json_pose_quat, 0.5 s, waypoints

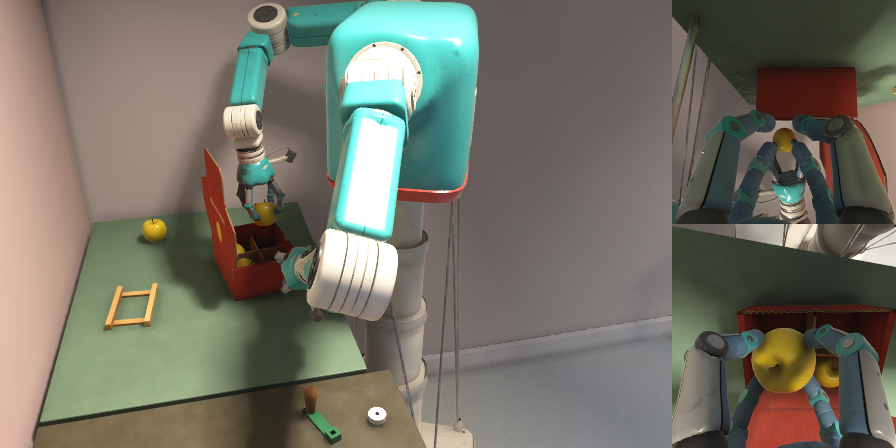R 315 -17 140, -12 -9 -99, 19 98 -11, 51, tips 0 -32 123, 32 0 123, 0 32 123, -33 0 123. L 194 171 105, 45 -72 -52, 39 69 -61, 25, tips 0 20 123, 20 0 123, 0 -19 123, -20 0 123. Base. Camera -93 1146 733, 18 -87 -46, -98 -20 0
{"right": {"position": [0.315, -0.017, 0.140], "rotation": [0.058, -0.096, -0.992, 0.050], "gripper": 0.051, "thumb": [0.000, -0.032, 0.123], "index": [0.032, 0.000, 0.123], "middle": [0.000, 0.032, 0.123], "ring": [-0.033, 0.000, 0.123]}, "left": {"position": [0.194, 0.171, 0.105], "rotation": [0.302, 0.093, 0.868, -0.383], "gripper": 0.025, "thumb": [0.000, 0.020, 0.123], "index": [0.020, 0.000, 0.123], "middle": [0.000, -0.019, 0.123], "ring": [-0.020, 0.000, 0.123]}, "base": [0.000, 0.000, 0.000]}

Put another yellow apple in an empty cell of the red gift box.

{"right": {"position": [0.317, -0.019, 0.094], "rotation": [0.056, -0.092, -0.993, 0.050], "gripper": 0.036, "thumb": [0.000, -0.016, 0.117], "index": [0.009, -0.001, 0.115], "middle": [-0.001, 0.009, 0.115], "ring": [-0.010, -0.001, 0.114]}, "left": {"gripper": 0.026, "index": [0.019, 0.000, 0.124], "middle": [0.000, -0.020, 0.124], "ring": [-0.019, 0.000, 0.124]}}
